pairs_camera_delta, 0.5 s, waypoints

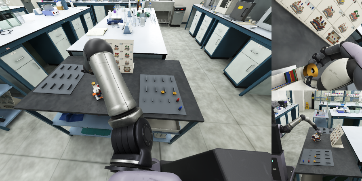R -246 -93 752, 0 65 76, 42 -69 59, 18, tips 10 24 104, 21 54 105, 5 54 105, -9 35 48. Base. Head -86 49. Camera 605, 0 -66 -75

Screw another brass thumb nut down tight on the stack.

position x=+1 y=+1 z=-1 rotation rx=-0.1 ry=+10.5 rz=+12.0 grip=-16 thumb thumb_x=+7 thumb_y=+24 thumb_z=-9 index index_x=-3 index_y=-12 index_z=-4 middle middle_x=+0 middle_y=-11 middle_z=-5 ring ring_x=+0 ring_y=+1 ring_z=-1 | base forward=+0 left=+0 turn_left=+0.0 | head pan=+0.1 tilt=+0.0
